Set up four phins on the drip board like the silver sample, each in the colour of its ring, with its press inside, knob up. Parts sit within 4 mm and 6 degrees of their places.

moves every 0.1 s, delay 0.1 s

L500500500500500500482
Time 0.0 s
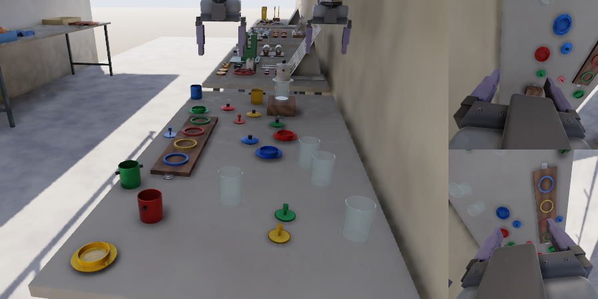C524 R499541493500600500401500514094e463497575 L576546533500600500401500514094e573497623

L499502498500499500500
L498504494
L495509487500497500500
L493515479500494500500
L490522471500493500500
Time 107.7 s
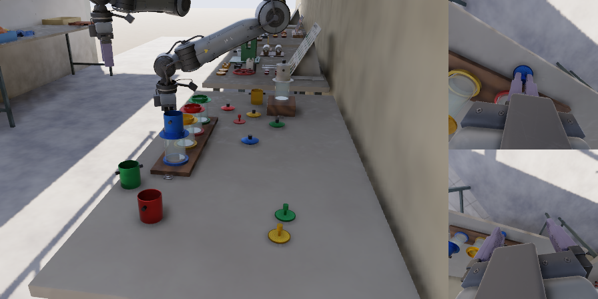C524 R402560562500600500463500593094e452514634 L454612541500600500479500598011e537521547

L500483500
L500471500
L501461498500499500500
L501455495500497500500
L501454494500496500500
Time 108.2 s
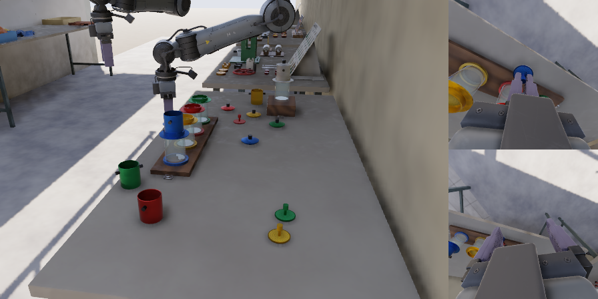C524 R402560562500600500463500593094e452514634 L454597541500600500478500598011e543520548

L501459495500496500500
L502467494500495499500
L502476492500493499500
L502484489500491500500
L503488485500487500500
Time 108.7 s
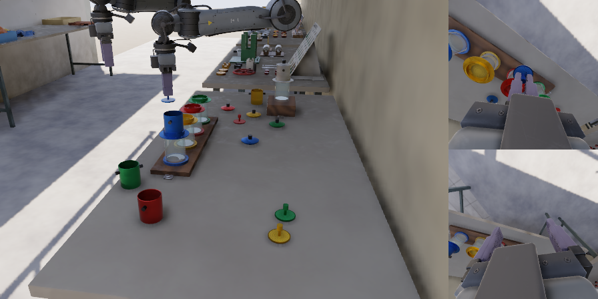C524 R402560562500600500463500593094e452514634 L455579538500600501470500595011e545519548

L504490480500484500500
L504491478500483500500
L505492477499482499500
L505491477499482499500
L504491477500482500500
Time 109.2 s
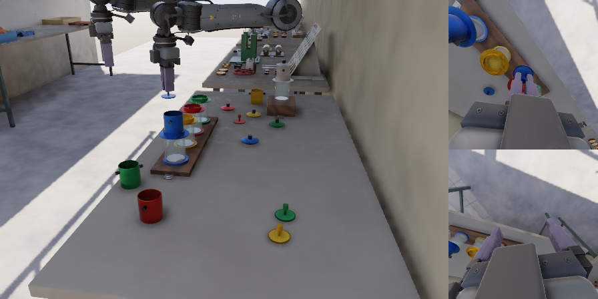C524 R402560562500600500463500593094e452514634 L458573526500600500440500580011e545519549

L504492478500482500500
L504492478500482500500
L505492476499482500500
L505493477500482500500
L505494477500482500500
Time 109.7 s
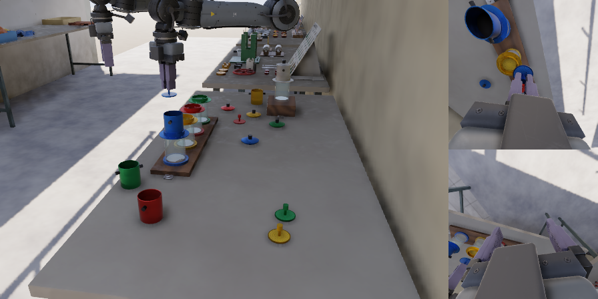C524 R402560562500600500463500593094e452514634 L460569515500600500418500558011e543520550

L504495478500482500500
L505495478499482500500
L505497477499482500500
L505501477500482499500
L504503477500482500500
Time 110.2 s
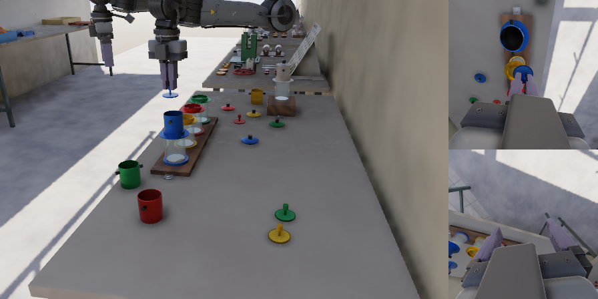C524 R402560562500600500463500593094e452514634 L463566502499600500404500526011e540520548

L504503478500482500500
L505504479500483500500
L504504480500484500500
L503504483500486500500
L503503487499489500500
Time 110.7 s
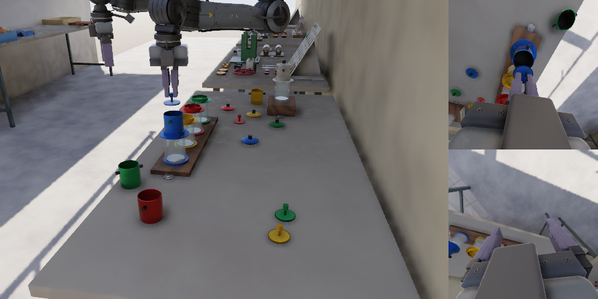C524 R402560562500600500463500593094e452514634 L466568490500600501400500493011e535521545

L502503491499493500500
L502503494500495500500
L500502497
L500501499
hold
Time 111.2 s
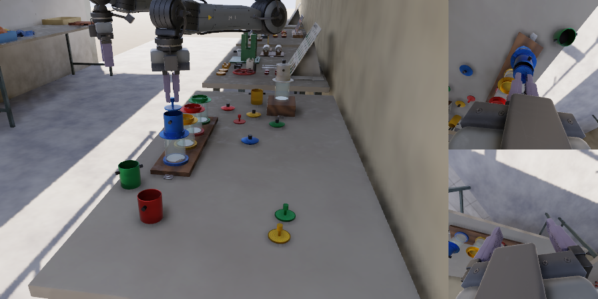C524 R402560562500600500463500593094e452514634 L467570485499600500402499480011e533522544

hold
hold
L500503500
L500506500
L500512500
L500516500
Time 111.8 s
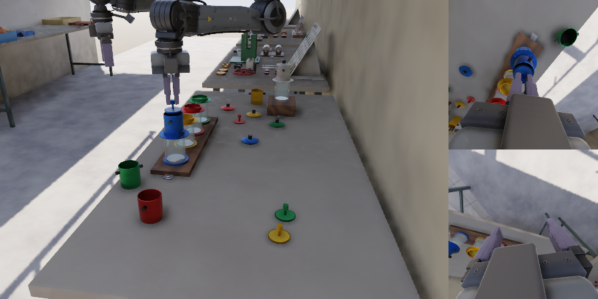C524 R402560562500600500463500593094e452514634 L467572485500600500402500480011e532522545

L500518500
L500518500
L500515500
L500511500
L500507500
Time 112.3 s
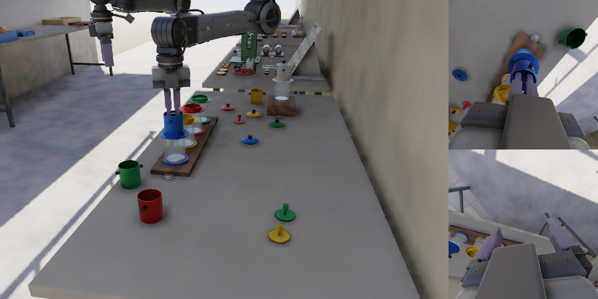C524 R402560562500600500463500593094e452514634 L467581485500600500402500480011e528522549

L500505500
hold
hold
L500501500500500500510
L500501500500500500505
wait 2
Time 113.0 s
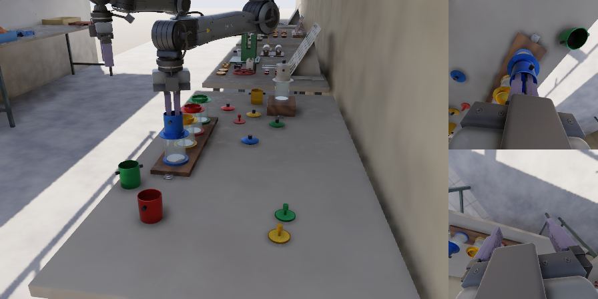C524 R402560562500600500463500593094e452514634 L467582485499600500402500480015e528522549

hold
L500500500
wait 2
L500499500
L500494500
L500488500
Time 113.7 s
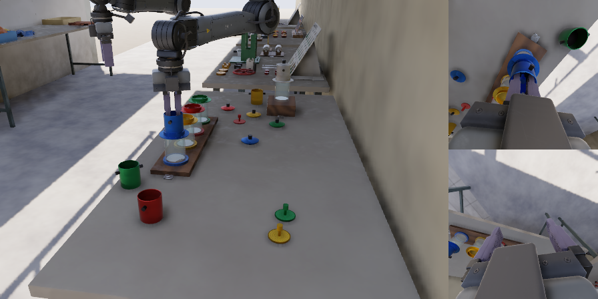C524 R402560562500600500463500593094e452514634 L467582486499600500402500480016e528522549

L500480498
L500475495499501499500
L499479485498502499500
L498487473496505499500
L496494461494507499500
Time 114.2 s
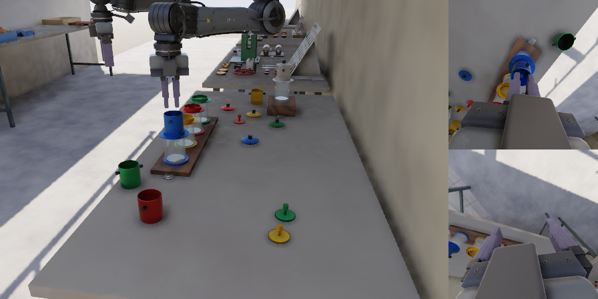C524 R402560562500600500463500593094e452514634 L466572481500600498402500483016e531522543

L496500452493509499500
L496510449493509500500
L495519450492509500500
L495523451492509500500
L496524451492509500500
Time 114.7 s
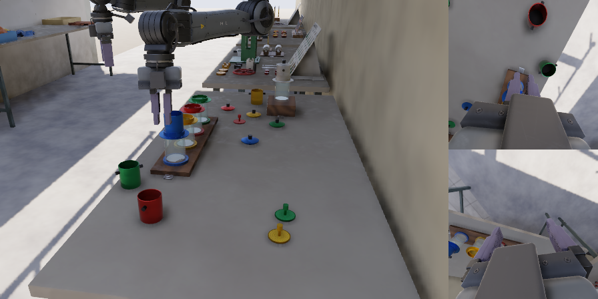C524 R402560562500600500463500593094e452514634 L464578452500599483400500501016e520521531

L495526451492509501500
L495526453492509501500
L496525457493509501500
L496523462493508502500
L496520470494506502500
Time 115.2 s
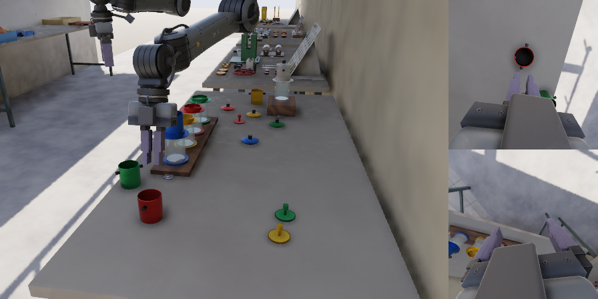C524 R402560562500600500463500593094e452514634 L462592427495596471401500517016e509517519

L497516477496504501500
L498511484497503501500
L499506491
L500503497
hold
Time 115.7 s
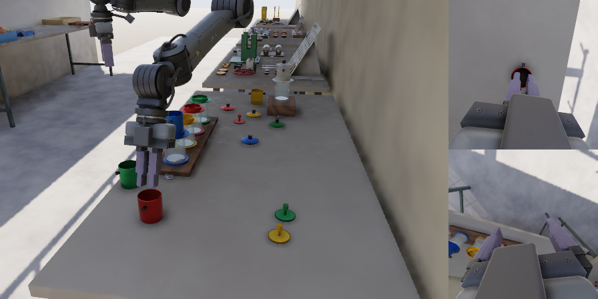C524 R402560562500600500463500593094e452514634 L461597419492594467402500522016e506514512

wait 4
L500500500500500500540
L500500500500500500540
L500500500500500500540
L500500500500500500540
L500500500500500500540
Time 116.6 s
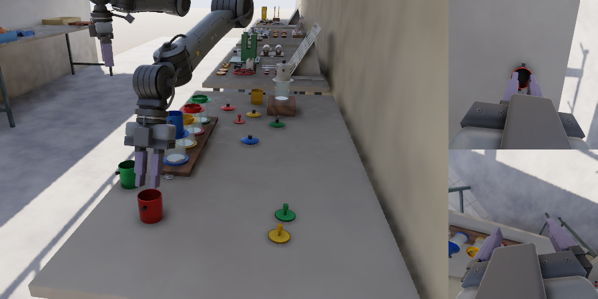C524 R402560562500600500463500593094e452514634 L461597419492594467402500522030e506514512

L500500500500500500535
hold
hold
hold
hold
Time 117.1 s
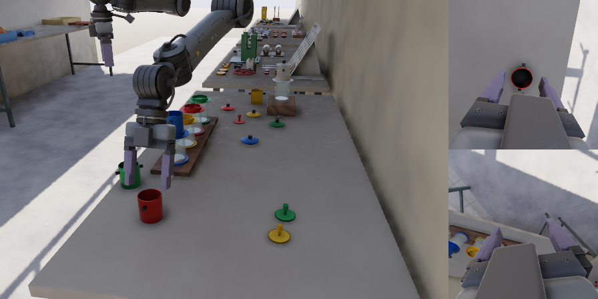C524 R402560562500600500463500593094e452514634 L461597419492594467402500522072e506514512

L500501500
L500503500
L500505500
L500509500
L500513500
L500517500
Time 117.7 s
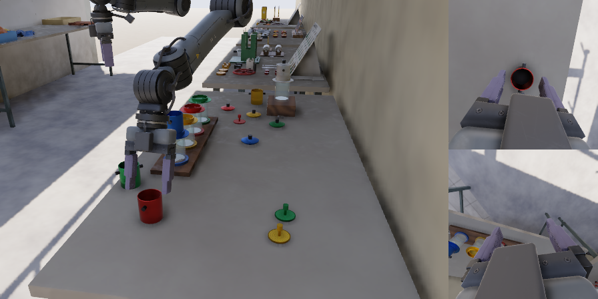C524 R402560562500600500463500593094e452514634 L461600419492594467402500522072e506513511

L500517500
L500515500
L500512500
L500509500
L500504500
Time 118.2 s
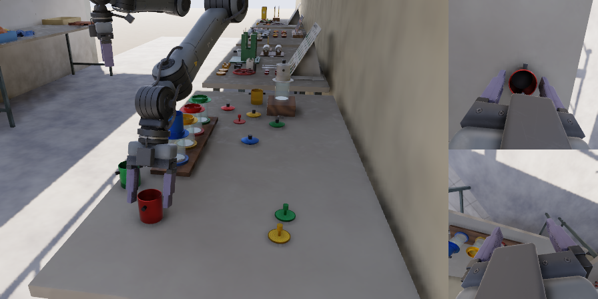C524 R402560562500600500463500593094e452514634 L461609419492594467402500522072e502509506

hold
hold
hold
hold
L500500500500500500474
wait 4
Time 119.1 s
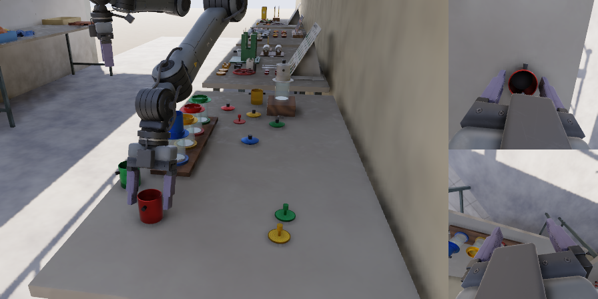C524 R402560562500600500463500593094e452514634 L461609419492594467402500522067e502509505

hold
hold
hold
L500498500500500500492
L500492500
L501484504
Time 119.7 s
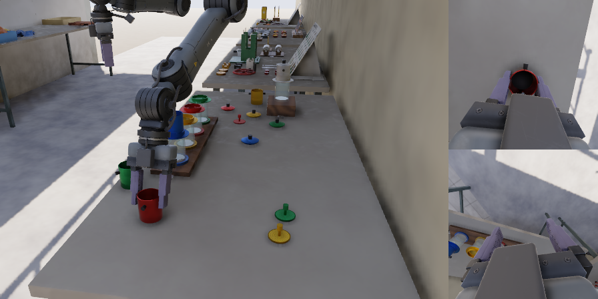C524 R402560562500600500463500593094e452514634 L461607419492594467402500522052e503510507

L502475511
L503468522
L503465532
L504464538
L504463539
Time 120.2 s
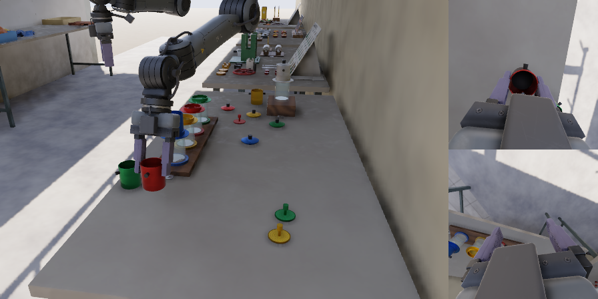C524 R402560562500600500463500593094e452514634 L463590433492594467402500522052e514519526

L505463538500499499500
L505464538
L504464539
L504464540
L504468539
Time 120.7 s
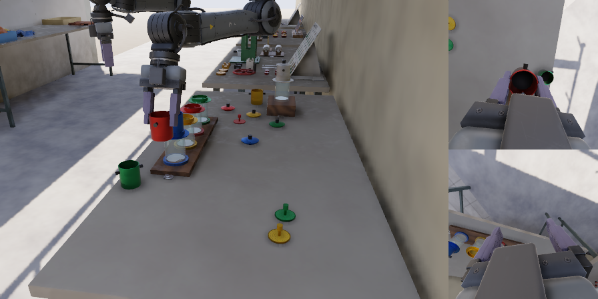C524 R402560562500600500463500593094e452514634 L465569454493594466402500521052e532521536

L504474538500499500500
L505483540
L505492546
L506499552
L506501553
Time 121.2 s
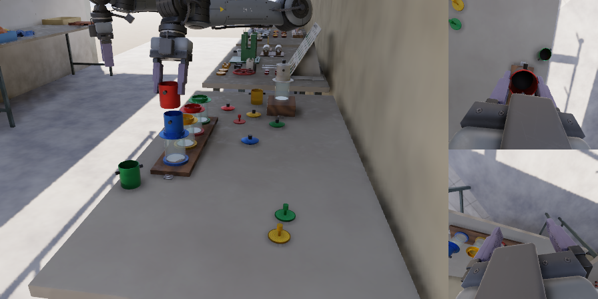C524 R402560562500600500463500593094e452514634 L467561475493594466402500520052e549517532

L506502554501499500500
L505503554
L506507554
L506512553
L506517552501499500500
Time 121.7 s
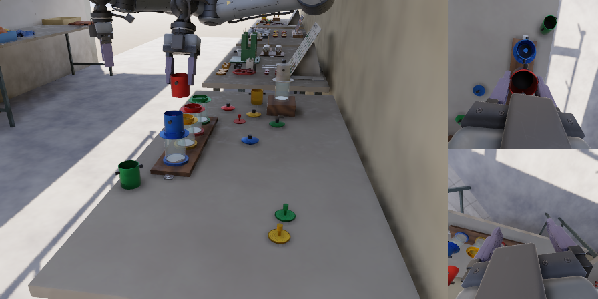C524 R402560562500600500463500593094e452514634 L470563505494594466402500519052e559503507

L506521550
L507522547
L506520543
L505518536
L504515529
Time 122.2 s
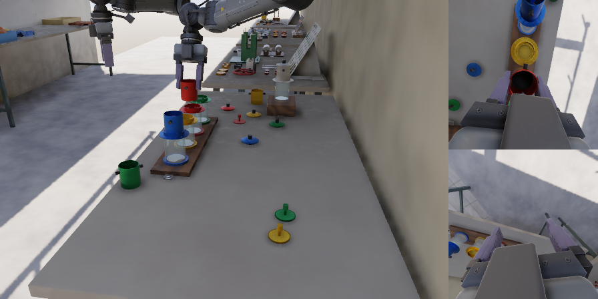C524 R402560562500600500463500593094e452514634 L473575532494594466402500518052e539501492

L503511521
L501508513500499500500
L501505507
hold
L500500500
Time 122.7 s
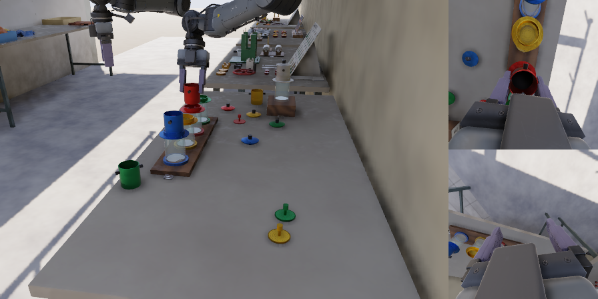C524 R402560562500600500463500593094e452514634 L474579539494594466401500517052e534503493

hold
hold
L500503500
L500507500
L500511500
L500512500
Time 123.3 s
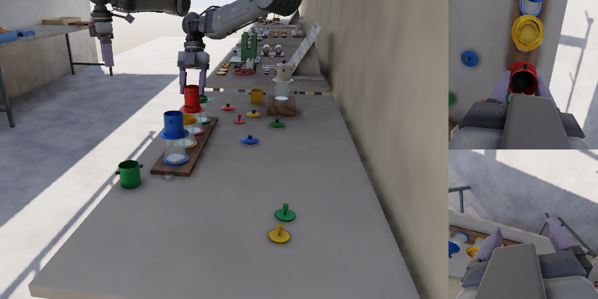C524 R402560562500600500463500593094e452514634 L474581539494594466401500517052e534503494

L500509500
L500506499
hold
hold
L500500500500499500520
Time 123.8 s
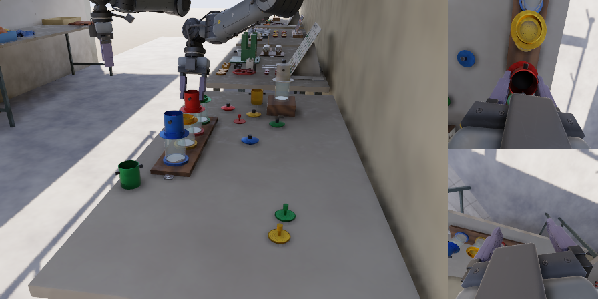C524 R402560562500600500463500593094e452514634 L474584539494594466401500517052e535505495

hold
hold
hold
hold
hold
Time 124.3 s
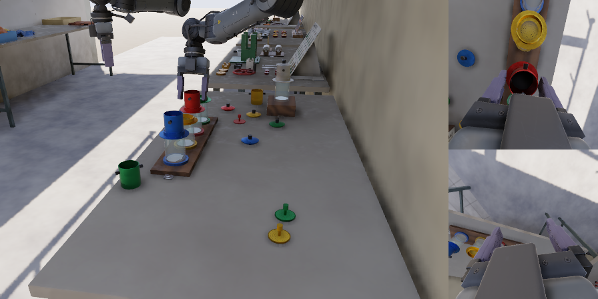C524 R402560562500600500463500593094e452514634 L474584539494594466401500516072e535505496

L500499500
L500495500
L500488500
L500478500
L501472501500501500500
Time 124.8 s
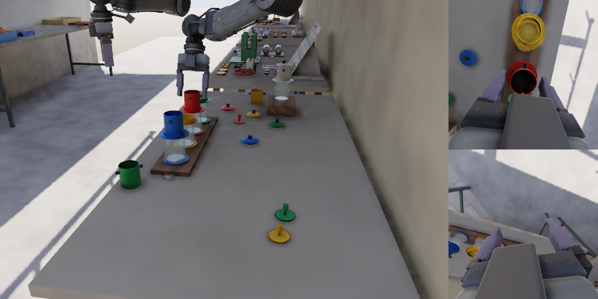C524 R402560562500600500463500593094e452514634 L474581539494594466401500516072e535504494

L504475507501502500500
L510483516501504499500
L517491528502507499500
L522498537504510499500
L526504543505512498500
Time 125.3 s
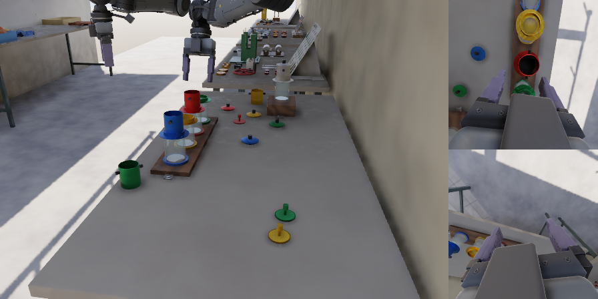C524 R402560562500600500463500593094e452514634 L481571550492595471404500527072e529501489

L528508546505512498500
L528511546504512498500
L528511546504512498500
L529511547505512497500
L530512546505512497500
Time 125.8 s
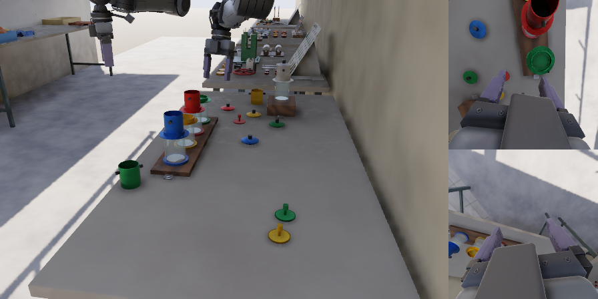C524 R402560562500600500463500593094e452514634 L496576576489598481413500549072e517508498

L530513546505512497500
L528514546504513497500
L529514545504512497500
L529514545504512496500
L529515544504512496500
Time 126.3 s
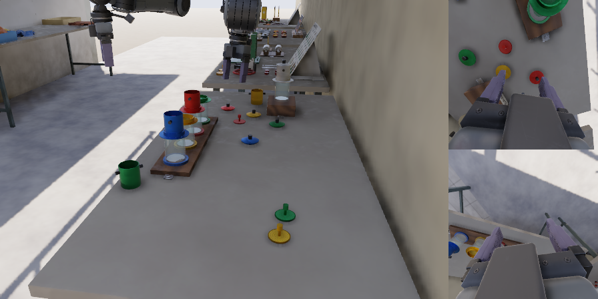C524 R402560562500600500463500593094e452514634 L512584601491599490426500568072e514517516

L529515545504512496500
L528515544504512496500
L528516543503512496500
L527516540503511497500
L524514536503510497500
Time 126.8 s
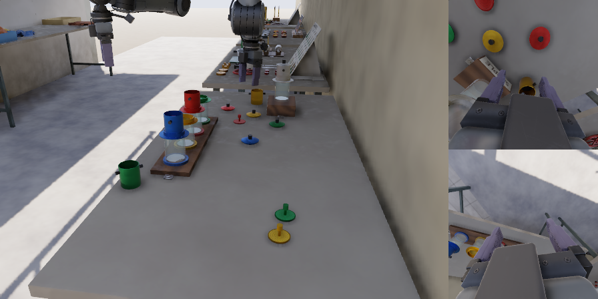C524 R402560562500600500463500593094e452514634 L527593625496600497443500582072e519522538

L519511529502508497500
L515509522501506498500
L510506515501504498500
L505504509501502499500
hold
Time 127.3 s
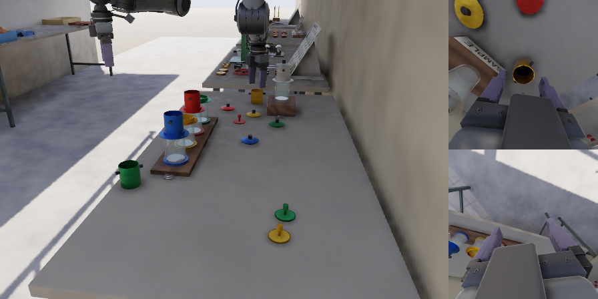C524 R402560562500600500463500593094e452514634 L534597636500600500452500588072e522522548

L501500500
hold
L500500500
L500501500
L500504500
L500509499
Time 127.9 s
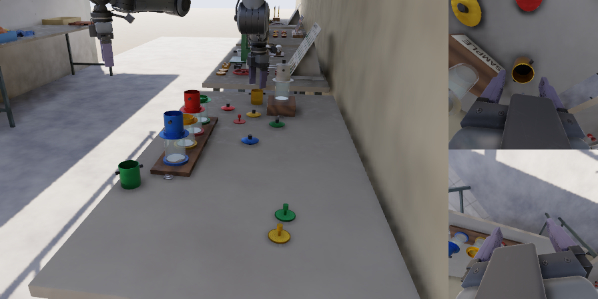C524 R402560562500600500463500593094e452514634 L534598636500600500452500588072e523522549

L500515499e497500503
L500519500e497500505
L500519500e499500506
L501515500
L500510499
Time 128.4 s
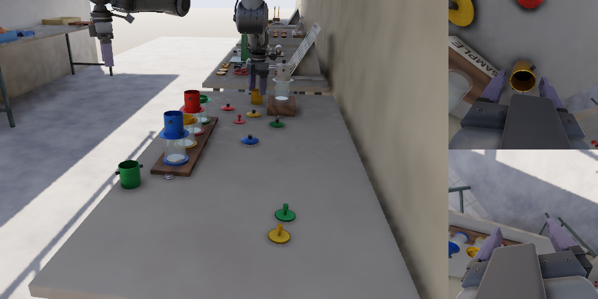C524 R402560562500600500463500593094e452514634 L535607636500600500452500588072e522522551

L500506500
hold
hold
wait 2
L500501500500500500474
hold
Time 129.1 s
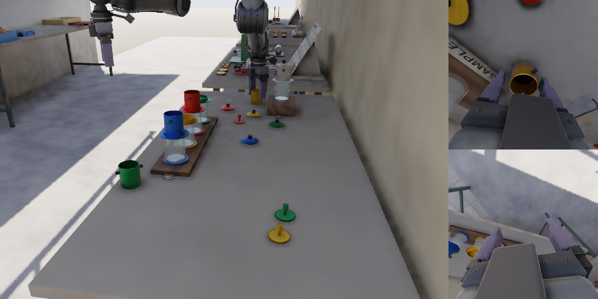C524 R402560562500600500463500593094e452514634 L535609636500600500452500588072e522522552

L500500500
hold
hold
hold
L499497500
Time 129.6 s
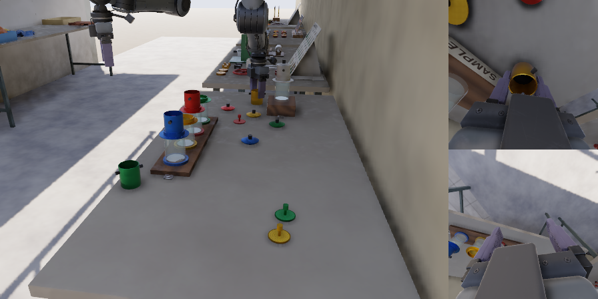C524 R402560562500600500463500593094e452514634 L535609636500600500452500588052e522522552

L499492500500500500493
L500483500
L501472500
L499467499
L496469498
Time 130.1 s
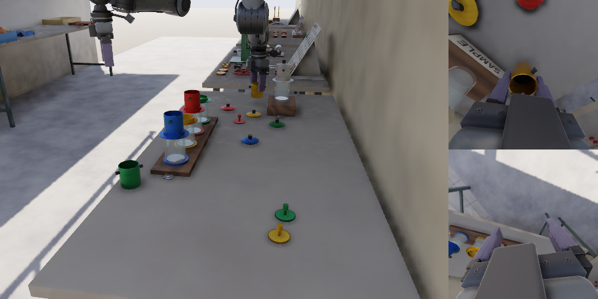C524 R402560562500600500463500593094e452514634 L534598636500600500452500588052e522522548

L488475494500497500500
L477481489500494500500
L467485483500491500500
L460486478500489500504
L457486475499488500500
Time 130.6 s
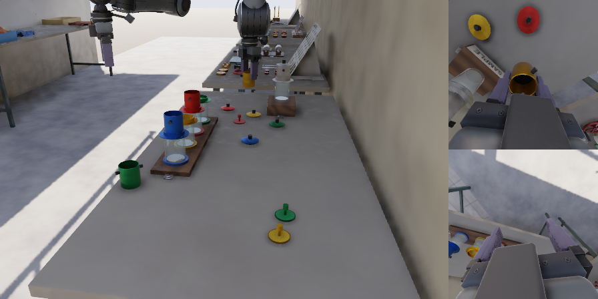C524 R402560562500600500463500593094e452514634 L520587628500600501441500581052e523522538

L458486473499487500500
L459485472500486501500
L460485470500486501500
L462485467500487500500
L464485466500487500500e520495487
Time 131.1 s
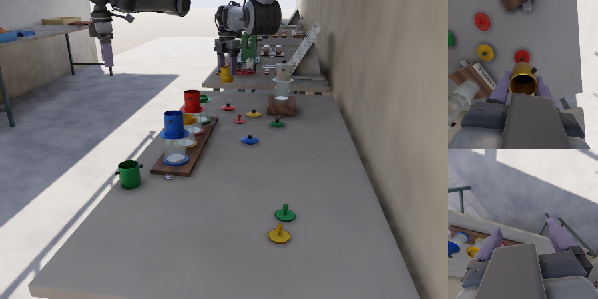C524 R402559562500600500463500593094e452514634 L498578612500600501423500564052e530520526

L466486464499486500500e520495489
L468486462499485500500e520494492
L470486460500485501500e521494494
L472486459500486501500
L475486457499486500500
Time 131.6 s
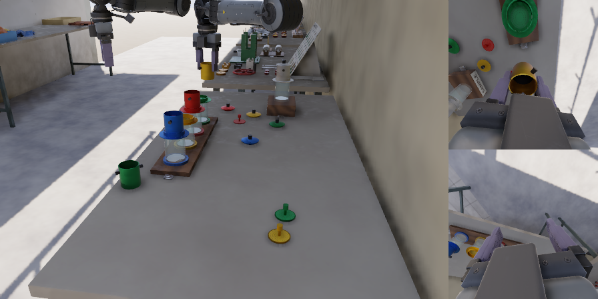C524 R402560562500600500463500593094e452514634 L482571592500600501410500543052e540517523

L477487456499485500500
L480488454499485500500
L483488452500485500500
L485490452500485500500
L488493451499485500500
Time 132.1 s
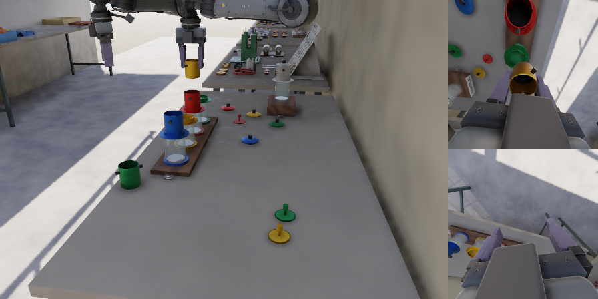C524 R402560562500600500463500593094e452514634 L471564564500600501401500513052e554514529

L490497450499486501500
L493502449499486500500
L496504449499486500500
L498505448500486500500
L500506451500487500500
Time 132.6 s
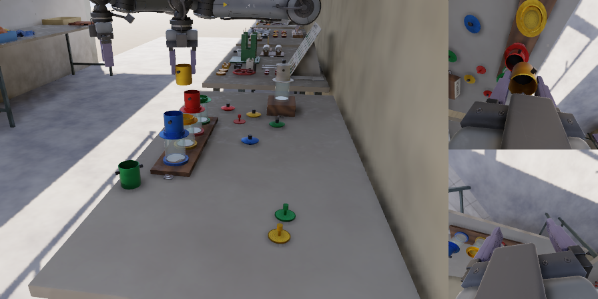C524 R402560562500600500463500593094e452514634 L468564535500600501401500486052e557515541

L502507457499489500500
L503512463499491500500
L503521471500493500500
L502526479500494500500
L501525485499496500500
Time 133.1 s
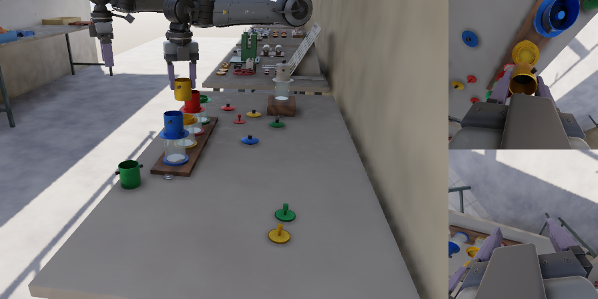C524 R402560562500600500463500593094e452514634 L470572516500600501405500470052e551517553

L501519489499497500500
L501513494
L501507497
hold
hold
